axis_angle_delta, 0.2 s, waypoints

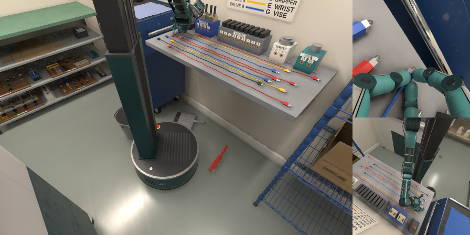R 81 548 899, -53 60 -60, 46 79 40, 6, tips 0 -10 148, 10 6 153, -10 6 150. Base. Camera 162 -794 1391, -5 69 -72, 100 4 -3

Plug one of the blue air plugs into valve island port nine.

position: 0.5 -0.5 2.3; rotation: -0.42 0.02 0.91 0.9; gripper: 1.4; thumb: 0.0 2.2 -1.4; index: 0.0 -0.1 0.0; middle: 3.0 -1.7 -2.6
base: 0.0 0.0 0.0
